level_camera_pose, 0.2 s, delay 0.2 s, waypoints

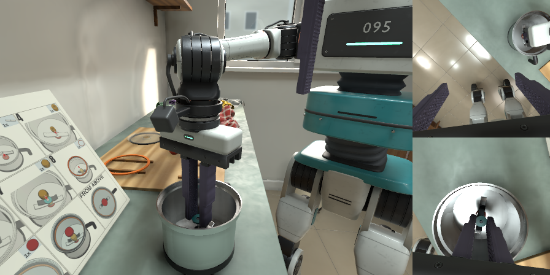R -10 263 334, 0 100 0, -81 0 58, 20. L 185 33 265, 0 100 0, -75 0 66, 128. Base. Camera 334, 0 33 94, 100 -1 0
R497566334500600500419500558020 L546508316500600500425500566128 B500500500

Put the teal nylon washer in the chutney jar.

R498566334500600499418500558017
